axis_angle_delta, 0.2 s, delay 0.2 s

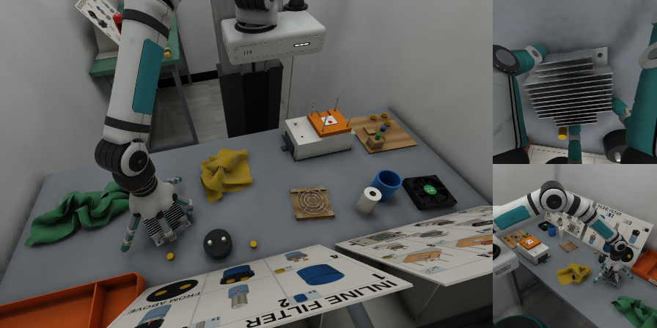R 580 -372 24, 0 0 -100, 60 80 0, 104, tips 0 -65 147, 113 -37 129, 34 46 147, -34 46 147, -111 -36 131. Base. Camera 908 -185 578, -64 8 -76, 20 98 -6

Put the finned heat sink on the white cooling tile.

position: 0.0 0.0 0.0; rotation: 0.90 -0.03 -0.43 0.1; gripper: 8.6; thumb: 0.0 1.7 -0.1; index: -1.0 0.3 0.8; middle: -0.6 -0.8 -0.1; ring: 0.6 -1.0 -0.1; little: 0.9 0.3 0.8
base: 0.0 0.0 0.0
